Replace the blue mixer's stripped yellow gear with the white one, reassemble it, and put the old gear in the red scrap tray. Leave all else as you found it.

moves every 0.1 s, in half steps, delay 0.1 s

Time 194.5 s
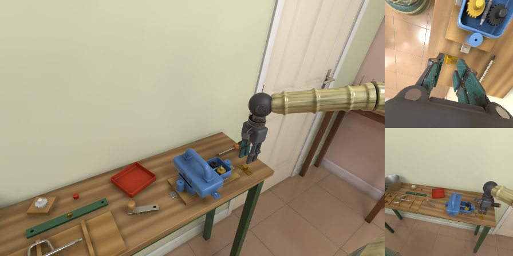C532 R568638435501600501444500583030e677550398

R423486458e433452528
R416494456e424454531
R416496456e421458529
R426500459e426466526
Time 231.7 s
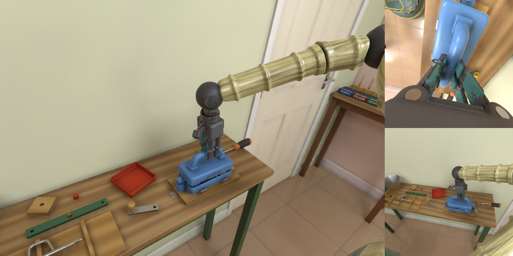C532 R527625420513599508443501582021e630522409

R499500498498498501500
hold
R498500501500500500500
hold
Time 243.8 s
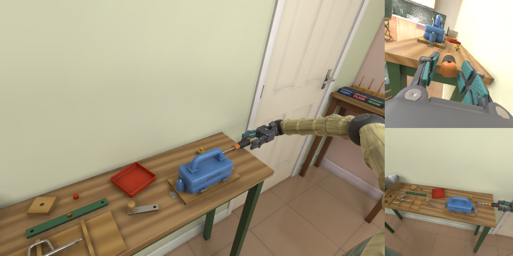C532 R582656484417506445445500583052e654589414

R476504482
R486502489
hold
hold
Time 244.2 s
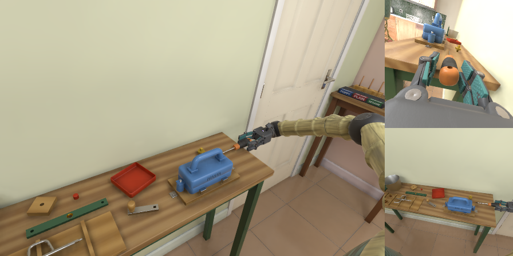C532 R578656481417506445444500583052e655588414

R502502499500500500460
R502502499500500500460
R502500499500500500460
R502500499500500500490
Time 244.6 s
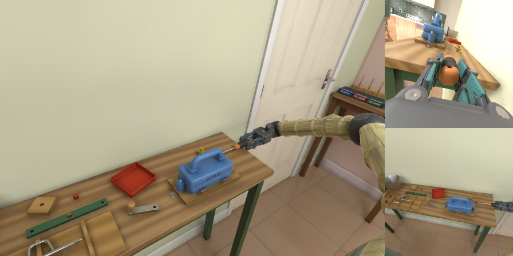C532 R578656481417507445445500583032e654589414

R499500498500500500490
R499500498500500500490
hold
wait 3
R499480498
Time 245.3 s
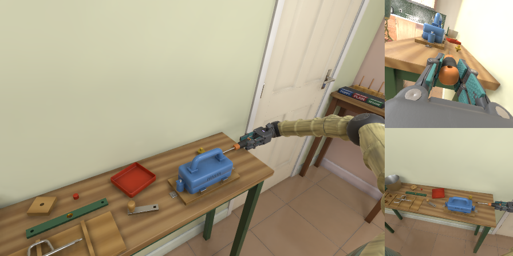C532 R578656481417506445445500583032e654589414

R499458498
R499440498502500499500
R501432496503500495500
R499428488509500487500
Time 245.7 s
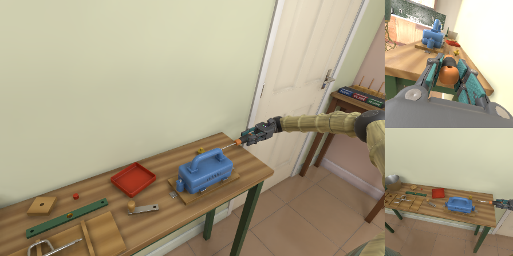C532 R579647481417508445445500583032e657585412

R498426480515500479500
R495424474519500473500
R492426471521498471500
R487430469520498469500
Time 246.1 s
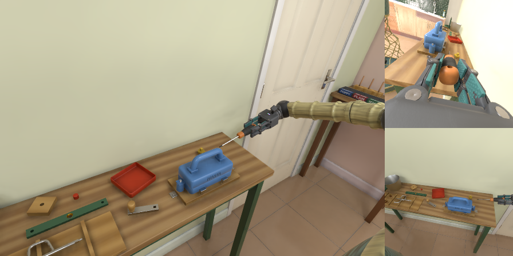C532 R579633478420528447445500584032e670573406

R484432465520498469500
R480434462520500469500
R478436461520500469500
R476440459520498469500
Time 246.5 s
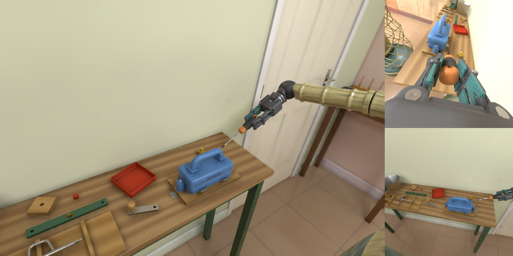C532 R576619471429554454445500584032e680565398

R475444457518498470500
R471448458519498472500
R471450457519498472500
R468454455520500469500e498482499
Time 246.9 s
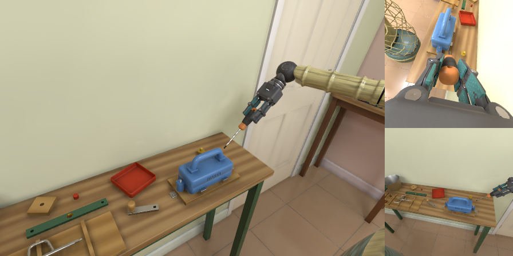C532 R571607462444575463444500583032e684559395

R468458455520500469500e496480499
R468462455518500470500e488476503
R468464455519498472500e483468505
R468472455519498472500
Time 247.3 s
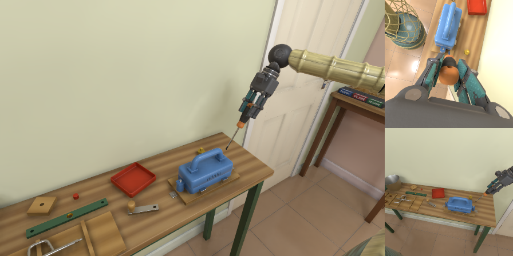C532 R563597452464590476445500583032e681552396

R468474455519500472500
R471478457518500470500
R471484458519500472500
R467492458517500474500
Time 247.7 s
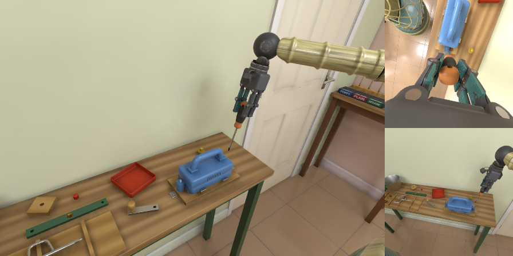C532 R555591442486599490444500583032e674541397

R462496457514498477500
R465504465508498485500
R474512474505500494500
R488510489
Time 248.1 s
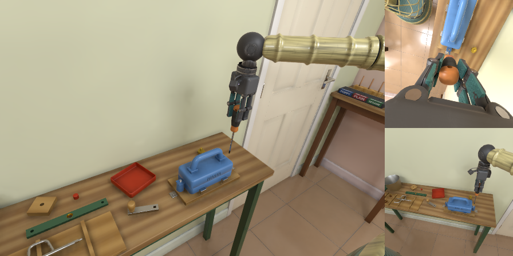C532 R548592434500600500444501583032e664529399

hold
R498498499498500501500
hold
R497498497
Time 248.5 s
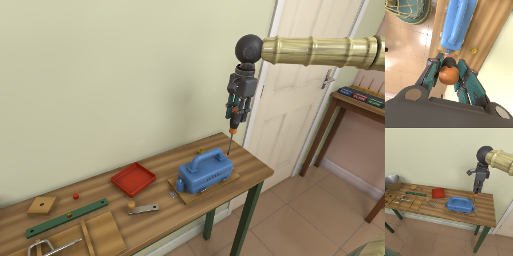C532 R547593433500600499444501583032e662528399

hold
hold
R500498500
R502498501e504508501
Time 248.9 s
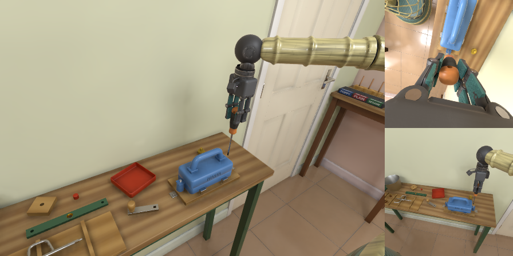C532 R547593433500600499444501583032e662528399

Re504508501
hold
hold
hold
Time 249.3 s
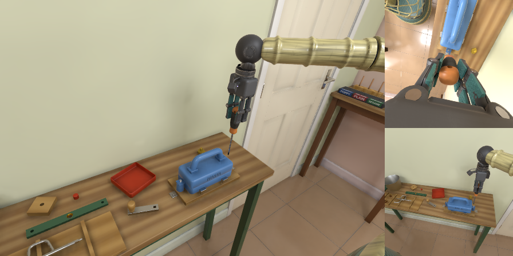C532 R548593434500600499444500583032e663530399

R499498498500462500500
R499498498500426500500
R500500500500412500500e502518508
R498500499501412502500
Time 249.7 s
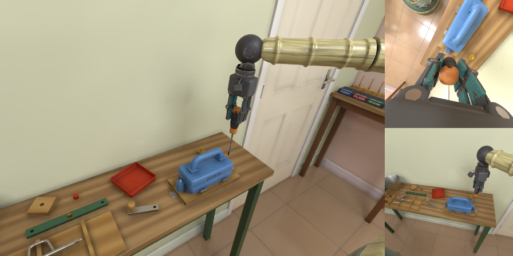C532 R548593434500600499419501558032e663530400

R499498498501412502500
R499496498500418500500
R499498498500448500500
hold
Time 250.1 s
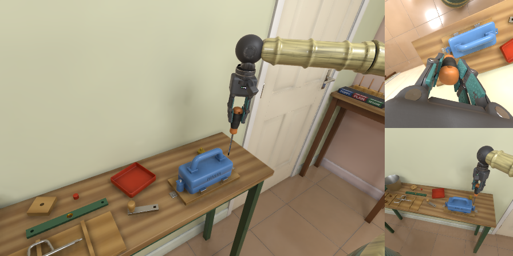C532 R548593434500600499400500501032e663533401

hold
hold
hold
R498496499
R495496497
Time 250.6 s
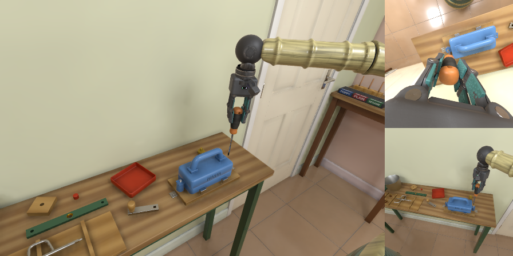C532 R548593434500600500400500498032e663533401

Re499504502
hold
hold
R499498498500462500500
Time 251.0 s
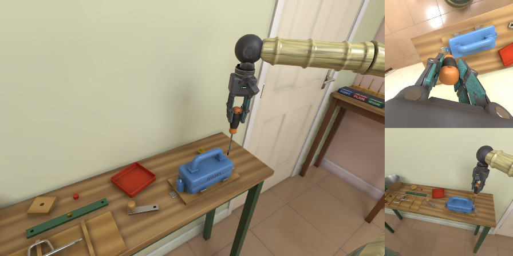C532 R547593434500600500400500498032e663534401

R499498498500424500500
R499498498500412500500e502516506
R499498498500412500500
R499500498501412502500
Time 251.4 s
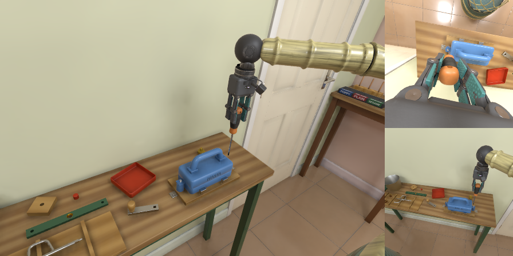C532 R547593433500600500415500448032e663536402

R499498498501418502500
R499498498500450500500
R500498500500482500500
hold
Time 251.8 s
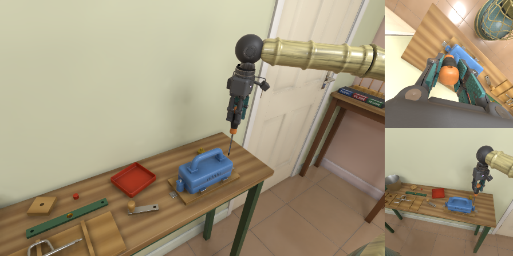C532 R548593433500600500448500414032e664537402

hold
R500508500
R502516499502500499500
R504520501
